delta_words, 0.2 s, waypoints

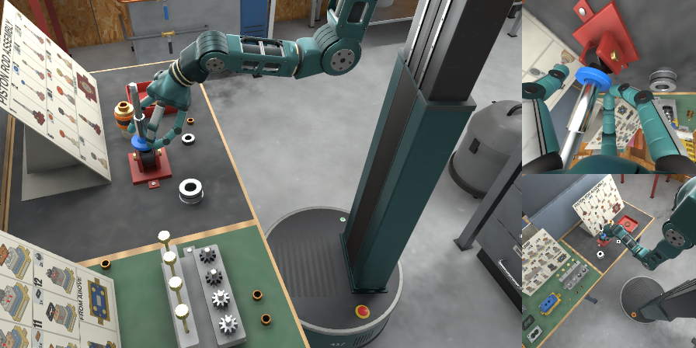R -215 659 712, -36 80 -48, 75 -6 -66, 44, tips 0 -73 152, 9 5 153, -6 4 151. Camera 1609, 3 73 68, 100 -4 0

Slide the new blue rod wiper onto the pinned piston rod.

R right 5 up 15 tipaway 0 close 2t500500500i499499499m501499499
